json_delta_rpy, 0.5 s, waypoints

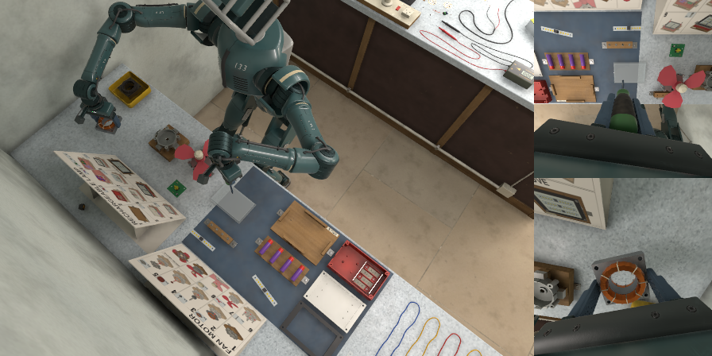R 574 -247 122, 1 -1 -100, 59 -81 1, 78. L 388 330 320, -1 1 -100, -5 -100 -1, 29. Base. Camera 599 780 1422, -25 -31 -92, -77 64 0

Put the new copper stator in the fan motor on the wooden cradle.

{"right": {"position": {"x": -126.5, "y": 144.7, "z": 2.3}, "rotation": {"roll": 0.5, "pitch": 0.4, "yaw": -21.8}, "grip": 0.62}, "left": {"position": {"x": -0.5, "y": 0.3, "z": 0.2}, "rotation": {"roll": 0.0, "pitch": -0.1, "yaw": 0.0}, "grip": 0.01}, "base": {"forward": 0.0, "left": 0.1, "turn_left": 0.0}}
